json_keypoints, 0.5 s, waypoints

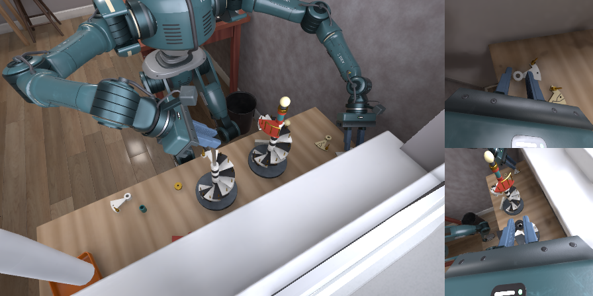R 567 -171 283, 17 69 -70, 97 -24 0, 18. L 691 314 25, 60 -37 -71, -52 -85 1, 30. Base. Camera 833 -307 677, -49 29 -82, 53 85 -1
{"right": {"points": [546.0, -254.2, 367.0, 548.2, -166.6, 282.8, 585.2, -175.9, 282.8]}, "left": {"points": [619.0, 358.5, 109.3, 678.2, 292.3, 24.8, 704.1, 334.9, 24.3]}, "base": [0.0, 0.0, 0.000]}

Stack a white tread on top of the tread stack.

{"right": {"points": [546.1, -254.9, 299.5, 557.0, -169.5, 215.3, 576.5, -174.4, 215.2]}, "left": {"points": [619.3, 358.1, 107.3, 686.4, 304.7, 22.7, 696.7, 321.8, 22.5]}, "base": [-0.1, -0.2, 0.000]}
